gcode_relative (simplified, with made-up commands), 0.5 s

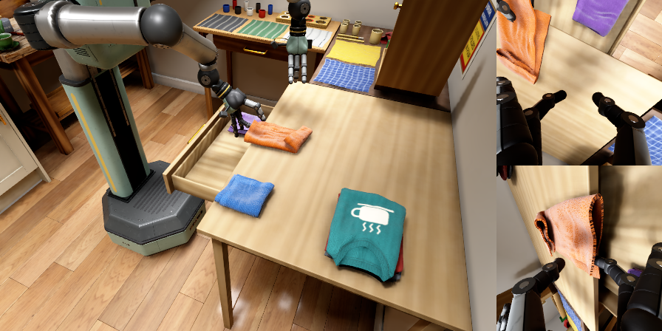R 585 53 839, 76 6 -65, -65 4 -76, 43, tips 0 -32 145, 23 103 129, 0 29 147, -23 100 132. L 663 254 941, 10 -18 -98, -32 92 -20, 40, tips 0 30 145, 23 -101 131, 0 -28 147, -23 -102 129. Base. Camera 905 -811 1508, -27 66 -70, 92 38 1

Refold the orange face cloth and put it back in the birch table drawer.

T1 G91 G1 X-4.2 Y1.0 Z-5.1 A0.0 B0.0 C0.0 S24.7
T1 M100 (thumb) 0.0 7.6 0.1
T1 M100 (middle) 0.0 -7.0 0.0
T2 G91 G1 X0.0 Y0.0 Z0.0 A0.0 B0.0 C0.0 S39.8
